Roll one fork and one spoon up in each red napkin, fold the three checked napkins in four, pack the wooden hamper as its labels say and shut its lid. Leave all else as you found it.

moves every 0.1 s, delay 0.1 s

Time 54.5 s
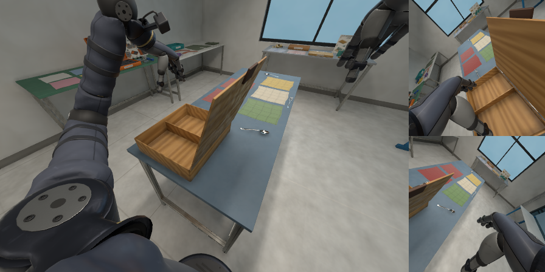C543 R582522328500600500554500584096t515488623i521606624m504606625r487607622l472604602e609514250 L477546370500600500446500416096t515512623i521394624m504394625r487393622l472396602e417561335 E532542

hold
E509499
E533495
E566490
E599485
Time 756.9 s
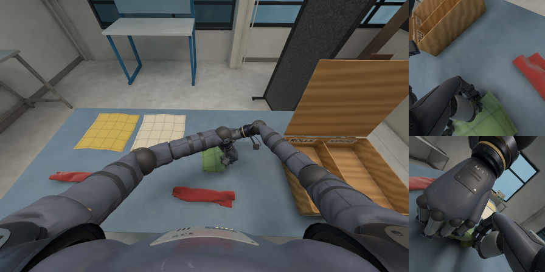C555 R530665353462593501407462502000t516543621i521558624m504558624r487555622l472556609e593609284 L531666327462593501407462502000t516458622i521443625m504443624r488447622l473446609e454604300 E500554

R519512500500500506500 L519512500500500506500e532486504
R517510500500500506500 L518510500501500506500e532487501
R515508500500500506500 L515508500501500505500e529491498
R512507500500500505500 L513506500500500504500
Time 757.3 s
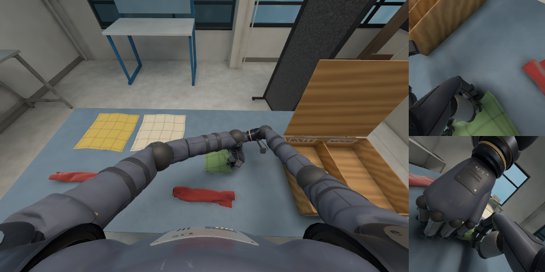C555 R538670353454589501411454502000t516543621i521558624m504558624r487555622l472556609e592609284 L539671327453588501412453502000t516458622i521443625m504443624r488447622l473446609e468598301 E500554

R507504500 L507504500
L502501499
hold
hold
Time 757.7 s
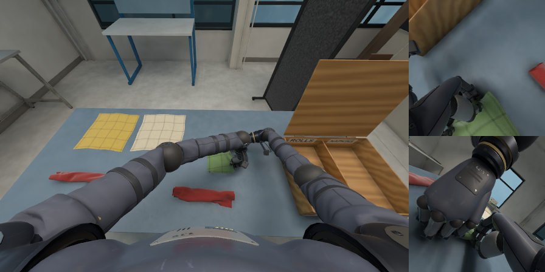C555 R541672353450586501414450502000t516543621i521558624m504558624r487555622l472556609e590609285 L542673326450587500413450502000t516458622i521443625m504443624r488447622l473446609e475596300 E500554

R500500500 L500500500
hold
R501500500t500506498l500501500 L501500500t501491497l500499500
R502499500t500500501i499498499m501500500r500503500l500503500 L502499500t500498500i500503499m500499500r499496500l500496500
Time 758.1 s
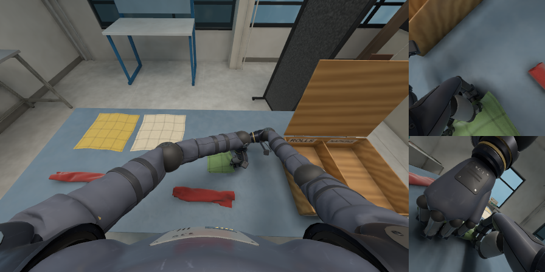C555 R541672353450587501414450502000t516543621i521558624m504558624r487555622l472556609e590609285 L542673327450587501413450502000t516458622i521443625m504443624r488447622l473446609e475596300 E500554

R504497500500500498500t499487503i500507501m500508501r500512500l500511500 L504497499500500499500t499511502i500493500m500492501r500492499l499489500e501495503
R506495500500500496500t499484503i500510501m500510501l500511500 L506495500500500496500t499516502i500489500m500489501r500487500l500487500
R506492500500500493500t499486502m500509501r500509500l500509500 L505492500500500492500t499513502i500491501m500493501l500492500
R503488500500500489500t499487500i500510500m500510500r500510500l501510500 L503487499500500489500t500513500i500489500m500490500r500489500l500489500
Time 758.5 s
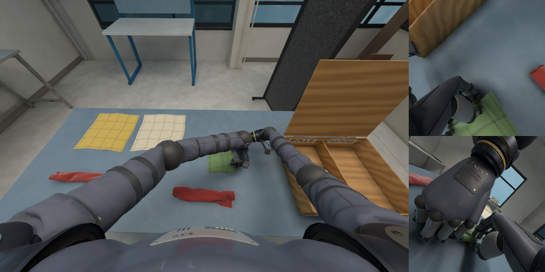C555 R543671353452588501413452502011t516536623i521562625m504562625r487562622l472564609e592609285 L544672326451587501413451502010t515463624i521440625m504438625r488441621l472438609e476595301 E500554

R497481501500500487500t500494500i500505500m500505500r500505500l501506500 L498481498500500487500t500506500i500495500m500496500r500494500l500494500
R491475502500500486500t500491500i500508500m500508500r500509500l500509500e518486502 L492474498500500486500t500510500i500491500m500491500r500490500l500489500
R492475502500501487500t500495500i500504500m500504500r500504500l500505500 L484476498500499487500t500504500i500497500m500497500r500495500l500496500
R499483501499502490500t500495500i500505500m500505500r501505499l500505500 L478484499500499491500t500506500i500495500m500494500r500494500l500494500
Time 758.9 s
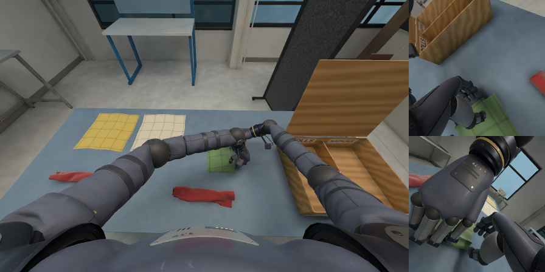C555 R543664353469595501405469502038t515521624i521573625m504574625r487574622l473576609e600605283 L544664326469595501405469502037t515479625i521427625m504427626r488427622l472425609e462597304 E500554

R505490500499503492500t500497500i500503500m500503500r501503499l500503500 L472491499500498493500i500497500
R507490500499504492500 L469492500500498493500i500497500
R507490498499505491500t500498500i500502500r500502500 L466492500499498493500t500502500i500498500r500498500
R507490498500506490500i500501500m500501500l500501500 L464492500499497493500m500499500
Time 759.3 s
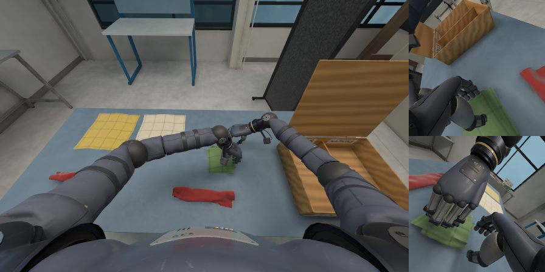C555 R544658353483599500402483506048t515516624i521578625m504579625r488579621l472581609e605601283 L533659326482598501402482499048t515484625i521422625m504422626r488421622l472419609e443599304 E500554

R505490498500506490500t500498500i500501500m500501500 L463491500500497492500i500499500l500499500
R504491498499507491500l500501500 L463492500500497491500
R504494498499509494500i500501500m500501500r500501500l500501500 L463493500500495492500t500501500i500499500m500499500r500499500l500498500
R504495497499512497500 L464494501500491494500
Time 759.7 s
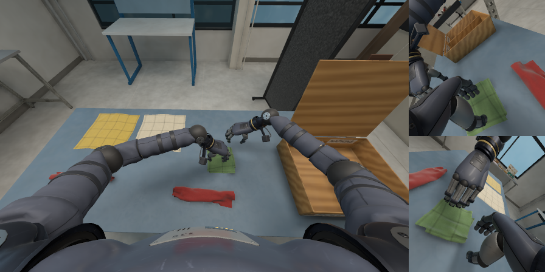C555 R547655353496600501401496514050t515514624i521579625m504580625r488580621l472582609e609597283 L520655326492600500400492496050t515486625i521421625m504421626r488420622l472418609e423600299 E500554

R503495496500514499500i500501500m500501500r500501500l500501500 L466495501500488497500i500499500m500499500r500499500e464495483
R503495495500515500500 L466496502500485499500
R503496495500516500500t500499500i500501500m500501500r500501500l500501500 L466496502500483500500t500501500i500499500m500499500r500499500
R502496494500516500500 L467496503500483500500i500499500
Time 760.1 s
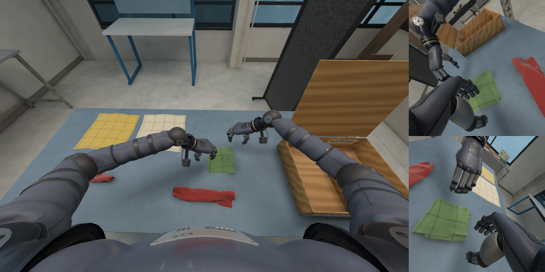C555 R549652351500600500406500535052t515514624i521580625m504581625r488581621l472583609e614596279 L503653327500600500402500478051t515486625i521420625m504420626r488419622l472417609e407599291 E500554

R502497494500516500500 L468496503499483500500t500502500i500499500m500499500r500499500l501499500
R502497493500517500500 L469497504499482501500
R502498493500517500500t500499500i500501500m500501500r500501500 L472498505500482501500
R501498493500517500500 L475498505500482500500
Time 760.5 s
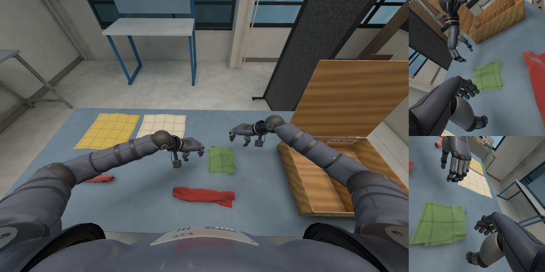C555 R550651349500600500416501554053t515513624i521581625m504581625r488582621l472584609e618596273 L491651328500600500410500457054t515488625i521419625m504419626r488418622l472416609e397597283 E500554

R501499493500517500500e505500491 L479498505500481500500
R500500493500517500500 L483499505500481500500
R499500494500516500500 L487500504500482500500
R499501493500516500500 L489500504500483501500
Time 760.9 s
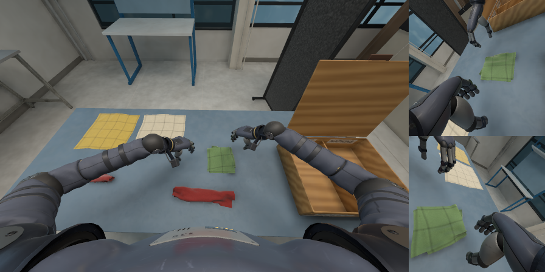C555 R550650346500600500435500576055t515512625i521582625m504582625r488582621l472584609e620596269 L480650330501600500428500431054t514488625i521419625m504419626r488418622l473416609e392598276 E500554

R499500493500516500500 L490500505500483501500
R499500493500516500500 L491500505500483500500
R498500494500516500500 L492500505500483500500
R498500493500515500500 L493500505500484501500
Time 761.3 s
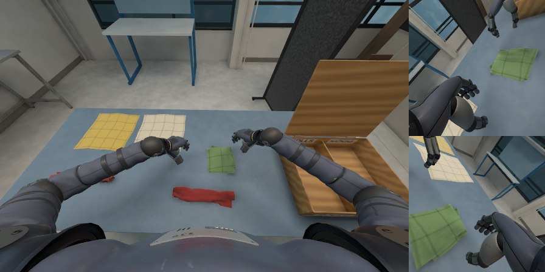C555 R550650343500600500455500589055t515512625i521582625m504582625r488582621l472584609e619600265 L476650333500600500448500415054t514488625i521419625m504419626r488418622l473416609e392601272 E500554

R498500494500514500500 L494500506500485501500
R498500494500514500500 L494500505500485500500
R498500493500513500500 L495500505500485500500e506506501
R498500494500512500500 L496500505500487501500
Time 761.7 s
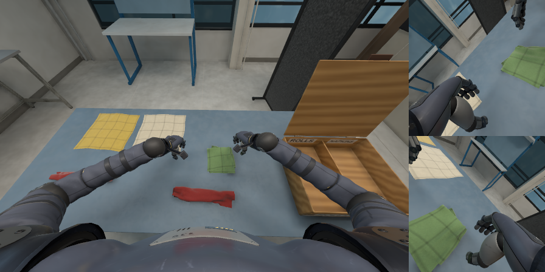C555 R549650340500600500476500597055t515512625i521582625m504582625r488582621l472584609e616605262 L473650335500600499469500405054t514488625i521419625m504419626r488418622l473416609e395604271 E500554

R498500495500512499500 L498500505501488501500
R498500495500511499500 L499500504501488500500
R497500495500509500500 L499500504500489500500
R498500495500508500500 L499500504500491500500
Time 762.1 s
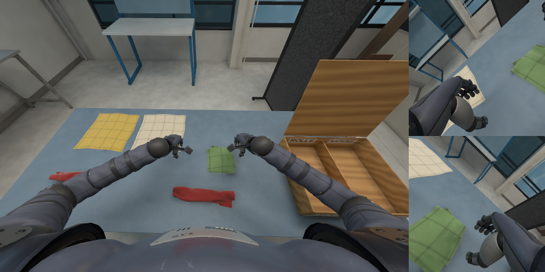C555 R548650338500600500493500600055t515512625i521582625m504582625r488582621l472584609e612609261 L472650337500600500488500401054t514488625i521419625m504419626r488418622l473416609e398607272 E500554

R498500497500506500500 L499500503500494500500
L500500501500497500500
R500500499499501500500
hold
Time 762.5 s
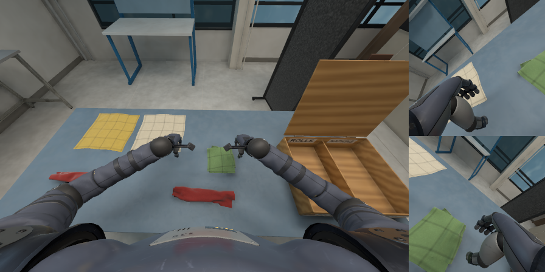C555 R548650336500600500502500600055t515512625i521582625m504582625r488582621l472584609e610611260 L471650338500600500498500400054t514488625i521419625m504419626r488418622l473416609e401609272 E500554

hold
B500500502
B500500506
B499500513
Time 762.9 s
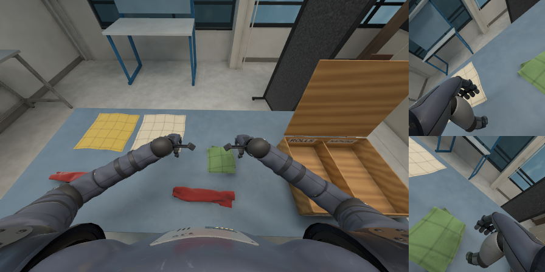C555 R548650336500600500502500600055t515512625i521582625m504582625r488582621l472584609e610611260 L472650338500600500498500400054t514488625i521419625m504419626r488418622l473416609e401609272 E500554

B498500521
R499500500 L499500499 B497500528
B497500534
B497500540
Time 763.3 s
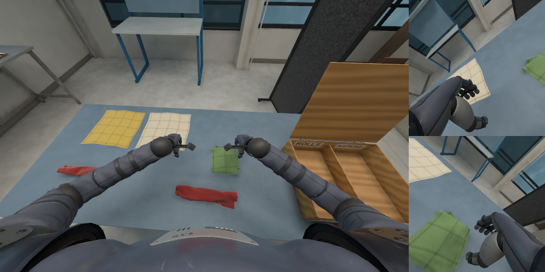C555 R548650336500600499502501600055t515512625i521582625m504582625r488582621l472584609e610611260 L471650338500600500498500400054t514488625i521419625m504419626r488418622l473416609e401609272 E500554

R499500500 L499500500 B496500546
B495500552
R499499500 B495500558
B494500563
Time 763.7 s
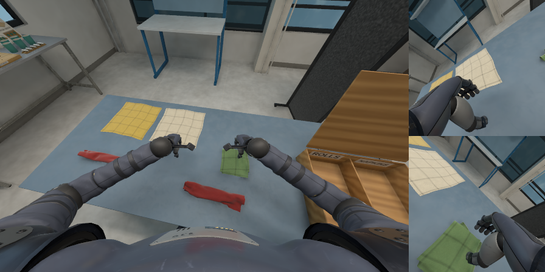C555 R547650336500600499502501600055t515512625i521582625m504582625r488582621l472584609e609611260 L471650338500600500498500400054t514488625i521419625m504419626r488418622l473416609e400609272 E500554

B494500567
B494500571
R500500500 B493500575
B493500579
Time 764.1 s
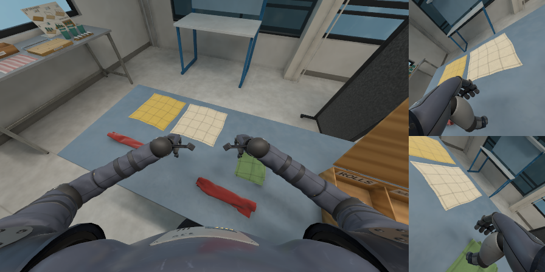C555 R547650336500600499502501600055t515512625i521582625m504582625r488582621l472584609e609611261 L471650338500600500498500400054t514488625i521419625m504419626r488418622l473416609e401609272 E500554

L499500499 B493499581
B493499583
B492499585
B492499586
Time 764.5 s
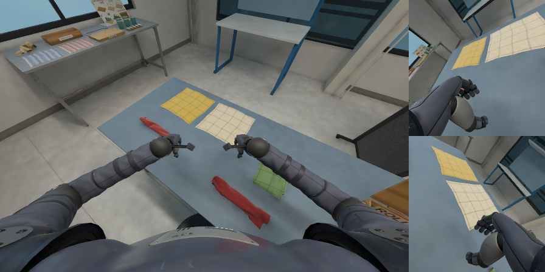C555 R547650336500600499502501600055t515512625i521582625m504582625r488582621l472584609e610611261 L471650338500600500498500400054t514488625i521419625m504419626r488418622l473416609e400609272 E500554

B492499586
B492499585
B493499585
B493499584
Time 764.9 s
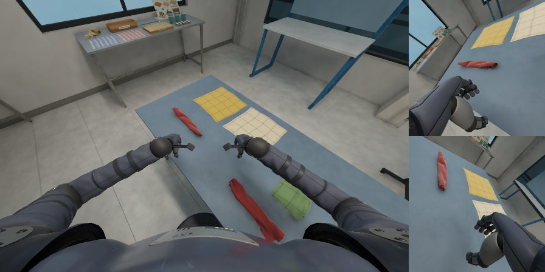C555 R547650336500600499502501600055t515512625i521582625m504582625r488582621l472584609e609611261 L471650338500600500498500400054t514488625i521419625m504419626r488418622l473416609e400609272 E500554

R500500500 B493499582
B493499578
B493499575
B493499572
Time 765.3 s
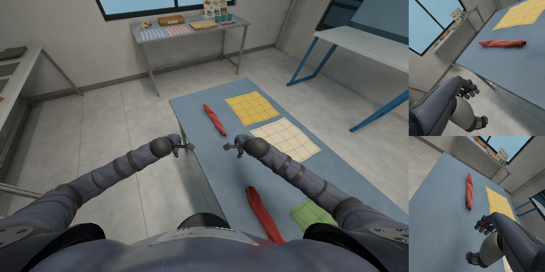C555 R547650336500600499502501600055t515512625i521582625m504582625r488582621l472584609e610611261 L471650338501600500498500400054t514488625i521419625m504419626r488418622l473416609e401609272 E500554

B494499568
L501499500 B495500563
B495500558
B495500554
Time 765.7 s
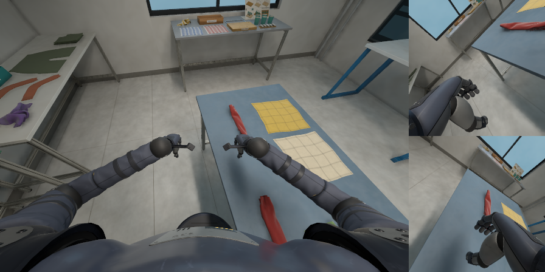C555 R547650337500600499502501600055t515512625i521582625m504582625r488582621l472584609e610611261 L471650338500600500498500400054t514488625i521419625m504419626r488418622l473416609e401609272 E500554

B496500548
R501500499 B497500542
B497500535
B497500529
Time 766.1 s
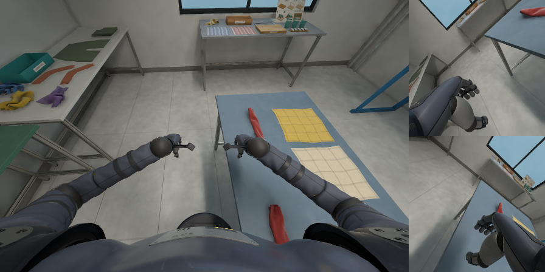C555 R547650337500600500502500600055t515512625i521582625m504582625r488582621l472584609e609611262 L471650338501600500498500400054t514488625i521419625m504419626r488418622l473416609e400609270 E500554

L501500500 B498500522
L501500500 B499500515
R501500500 B500500508
R501500500 L501500501 B502500502
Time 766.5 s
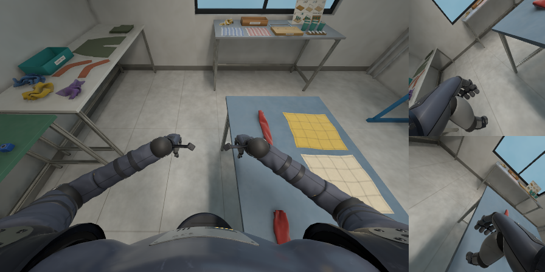C555 R547650336500600500502500600055t515512625i521582625m504582625r488582621l472584609e610611261 L471650338501600500498500400054t514488625i521419625m504419626r488418622l473416609e401609272 E500554

B509500500
B518500499
B528500500
B537500500
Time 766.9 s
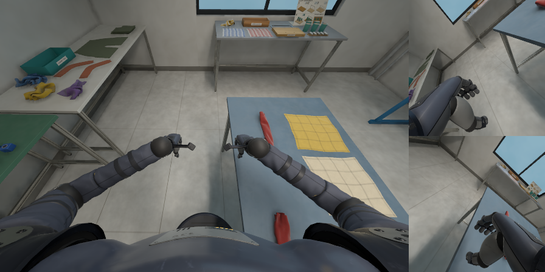C554 R548650337500600500502500600055t515512625i521582625m504582625r488582621l472584609e610611263 L471650339500600501498501400054t514488625i521419625m504419626r488418622l473416609e401609275 E500554

B546500501
B553500501
B559500501
B564500500
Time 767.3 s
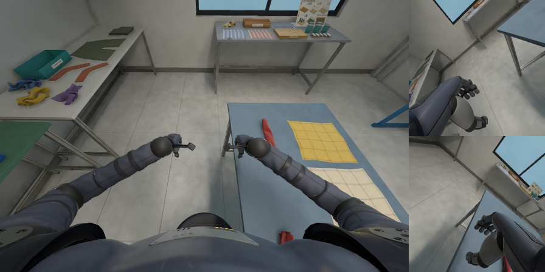C555 R548650336500600500502500600055t515512625i521582625m504582625r488582621l472584609e610611261 L472650338500600500498500400054t514488625i521419625m504419626r488418622l473416609e401609272 E500554

B568500500
L500501501 B569500500
B570500500
B569500500
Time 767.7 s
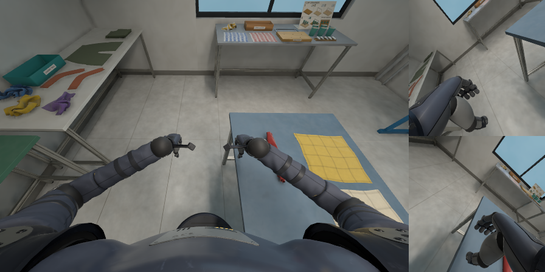C555 R548650336500600500502500600055t515512625i521582625m504582625r488582621l472584609e610611260 L471650338500600500498500400054t514488625i521419625m504419626r488418622l473416609e401609272 E500554

B566500500
B562500500
B558500500
B551500500
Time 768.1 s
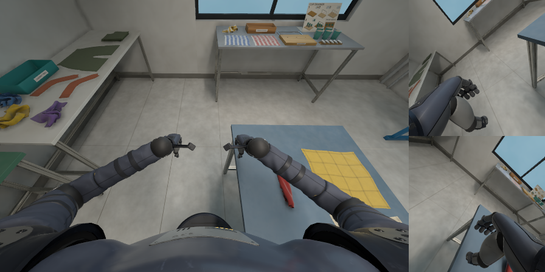C555 R548650336500600499502501600055t515512625i521582625m504582625r488582621l472584609e610611263 L471650338500600500498500400054t514488625i521419625m504419626r488418622l473416609e401609275 E500554

B544500500
B535500500
B526500500
B516500500
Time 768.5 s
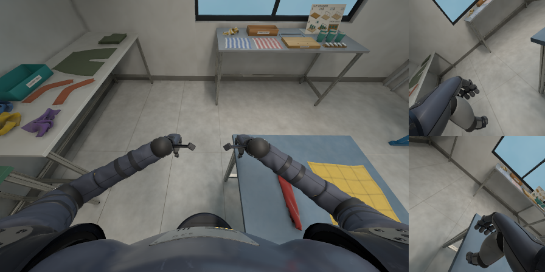C555 R548650336500600499502501600055t515512625i521582625m504582625r488582621l472584609e610611260 L472650338500600500498500400054t514488625i521419625m504419626r488418622l473416609e401609271 E500554

B507500500
B502500496
B501500490
B502500483
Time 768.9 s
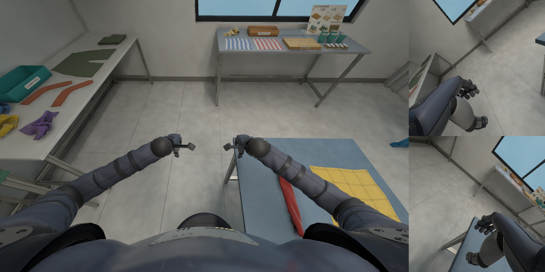C555 R548650336500600499502501600055t515512625i521582625m504582625r488582621l472584609e610611260 L472650338500600500498500400054t514488625i521419625m504419626r488418622l473416609e401609272 E500554

B503500476
R501501501 B504500469
L501500500 B505500463
R501499499 B506500458
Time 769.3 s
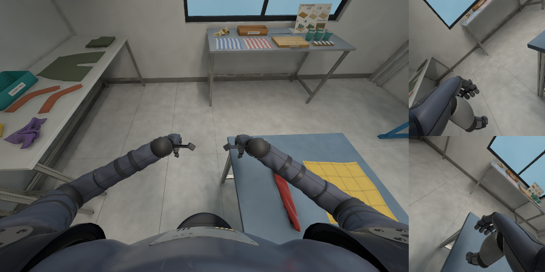C555 R548650336500600499502501600055t515512625i521582625m504582625r488582621l472584609e610611260 L472650338500600500498500400054t514488625i521419625m504419626r488418622l473416609e401609272 E500554

B507499452
R501500500 B508499446
L501500501 B509499441
B509499437
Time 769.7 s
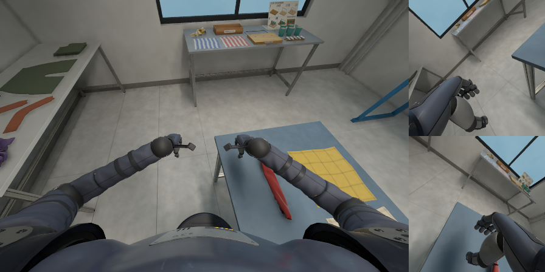C555 R548650336500600500502500600055t515512625i521582625m504582625r488582621l472584609e610611261 L472650338500600500498500400054t514488625i521419625m504419626r488418622l473416609e401609272 E500554

B510499432
R501500499 B511499428
B511499425
B511499422
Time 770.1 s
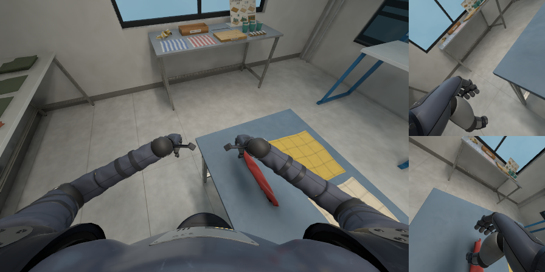C555 R548650336500600500502500600055t515512625i521582625m504582625r488582621l472584609e610611260 L472650338500600500498500400054t514488625i521419625m504419626r488418622l473416609e401609272 E500554

L501500500 B512499419
B512499417
B512499416
B513499415
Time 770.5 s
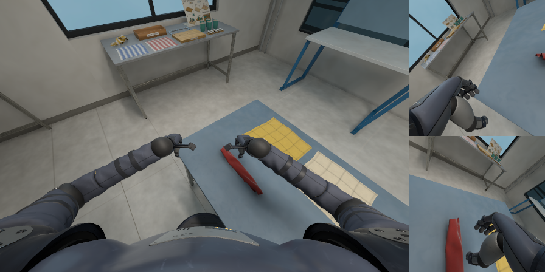C555 R548650336500600499502501600055t515512625i521582625m504582625r488582621l472584609e610611260 L472650338500600500498500400054t514488625i521419625m504419626r488418622l473416609e402609272 E500554

B513499414
B512499414
B512499415
B512499417
